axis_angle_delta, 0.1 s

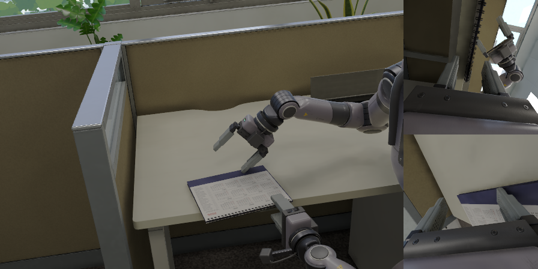R 418 -458 58, 70 -12 -71, -70 13 -71, 94. L 342 -263 7, 14 -99 0, 0 -1 100, 45. Camera 581 556 618, -8 -90 -43, -99 12 -8

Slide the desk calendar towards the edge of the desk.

right position: 0.0 0.0 0.3; rotation: -0.10 0.97 -0.21 0.2; gripper: 9.4
left position: 0.1 -0.2 -0.1; rotation: 0.55 -0.57 0.61 0.7; gripper: 4.2
